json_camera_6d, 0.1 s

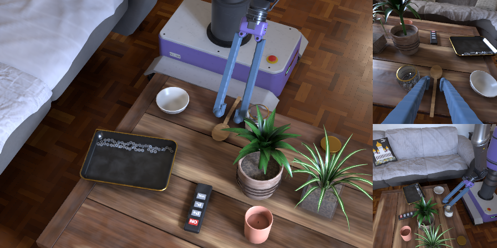R 141 -38 1821, -24 93 27, -91 -31 26, 40. Camera 1427, -2 -63 -78
{"arm": {"position": [0.141, -0.038, 1.821], "rotation": [-0.329, 0.182, -0.927, -0.914, -0.308, 0.263], "gripper": 0.040}}

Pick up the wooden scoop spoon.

{"arm": {"position": [0.141, -0.037, 1.821], "rotation": [-0.328, 0.182, -0.927, -0.914, -0.309, 0.263], "gripper": 0.000}}
